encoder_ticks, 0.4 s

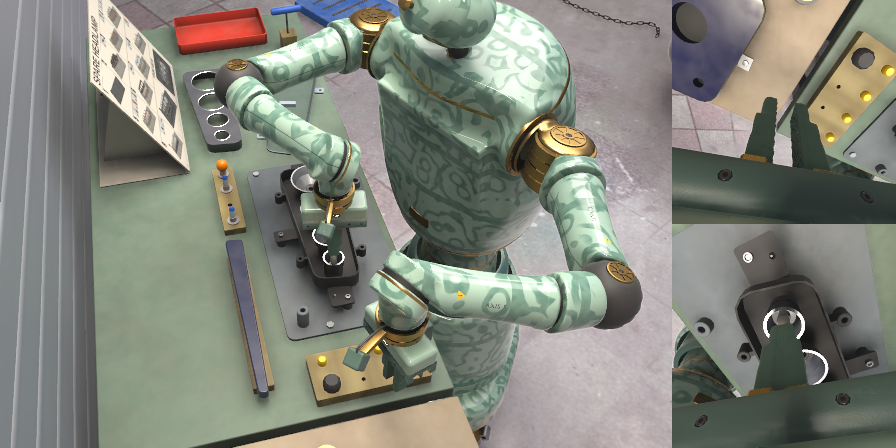R joints 105 8 -87 103 -125 114 2, 414 35 99, 0 0 -100, 83 -56 0, 0. L joints 111 55 -84 89 143 -130 -105, 541 339 173, 0 0 -100, -14 -99 0, 15. Torso joints 239. Base. Camera 967 732 1083, -43 -54 -72, -78 62 0
3240,2135,1060,3215,631,3341,2068,0,3312,2669,1096,3065,3671,565,852,15,239,0,0,2048

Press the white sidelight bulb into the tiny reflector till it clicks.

3233,2134,1056,3214,627,3336,2071,0,3312,2668,1096,3065,3670,565,852,15,239,0,0,2048
